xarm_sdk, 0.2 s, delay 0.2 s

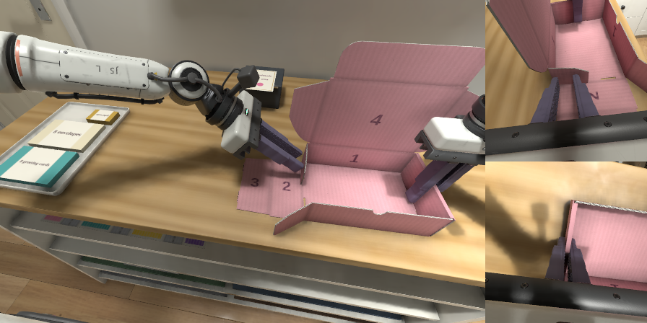R 442 -281 19, 1 0 -100, -3 100 0, 6. L 479 -41 38, 6 -78 -62, -100 -7 -1, 26. Base. Head 10 48. Camera 147 14 381, 66 12 -74, 17 -98 0
right.set_servo_cartesian([442.2, -280.9, 18.7, 179.8, 0.5, -178.3])
right.set_gripper_position(41)
left.set_servo_cartesian([478.6, -40.6, 38.4, -179.1, -51.8, -86.6])
left.set_gripper_position(174)
base.move(0.0, 0.0, 0.0)
head.move(10.0, 47.9)

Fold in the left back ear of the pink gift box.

right.set_servo_cartesian([442.0, -280.6, 15.7, 179.9, -0.1, -178.5])
right.set_gripper_position(42)
left.set_servo_cartesian([476.7, -94.4, 35.5, -180.1, -62.9, -76.8])
left.set_gripper_position(175)
head.move(9.8, 47.7)
